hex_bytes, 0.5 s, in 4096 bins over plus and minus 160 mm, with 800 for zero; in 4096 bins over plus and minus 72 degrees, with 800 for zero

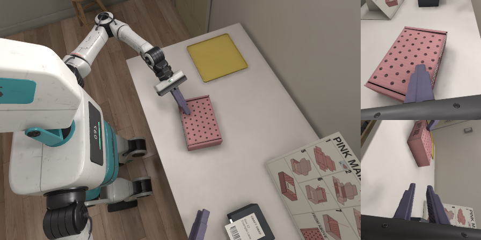R 49 762 -41, 35 29 89, 40 -90 13, 26. L -2 784 360, 47 63 -62, -80 0 -60, 0. Base. Camera 863, -4 93 38, 100 4 0

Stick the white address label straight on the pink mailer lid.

34A77B49476482B70ACCB800800800800800800FF7800800800
